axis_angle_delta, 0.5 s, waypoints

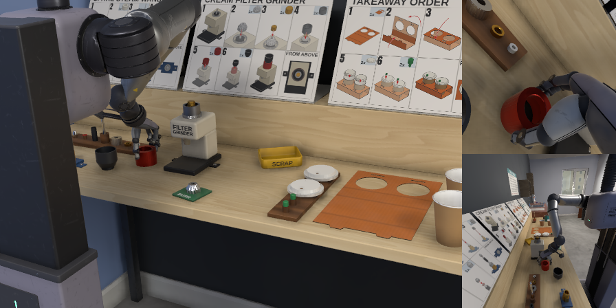R 423 110 35, -2 2 -100, 100 -1 -2, 61, tips 13 2 104, 20 76 105, 5 76 105, -9 36 47. Base. Camera -827 -889 603, 81 47 -35, 49 -87 -5

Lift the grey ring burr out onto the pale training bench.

position: 0.0 0.0 2.0; rotation: -0.52 -0.85 -0.09 0.2; gripper: 7.7; thumb: 0.0 -0.8 0.0; index: 0.0 0.7 0.0; middle: 0.0 0.8 0.0; ring: 0.0 -0.2 0.7
base: 0.0 0.0 0.0
